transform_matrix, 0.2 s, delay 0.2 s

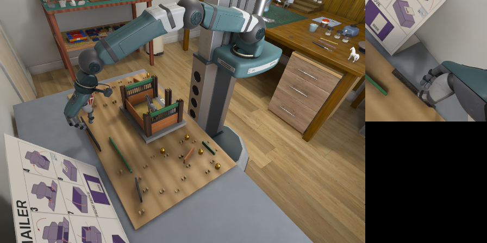R 22 -742 84, -8 18 -98, 6 -98 -18, 14, tips 15 33 124, 24 61 126, 6 61 125. Base. Camera 651 -785 653, -56 43 -70, 56 83 6
matrix: 0.994 0.063 -0.084 0.022 0.077 -0.981 0.176 -0.742 -0.072 -0.181 -0.981 0.084; gripper: 0.014; thumb: 0.015 0.033 0.124; index: 0.024 0.061 0.126; middle: 0.006 0.061 0.125
base: 0.000 0.000 0.000

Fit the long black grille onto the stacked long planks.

matrix: 0.995 0.064 -0.082 0.021 0.077 -0.982 0.172 -0.743 -0.070 -0.177 -0.982 0.073; gripper: 0.013; thumb: 0.015 0.032 0.124; index: 0.024 0.062 0.126
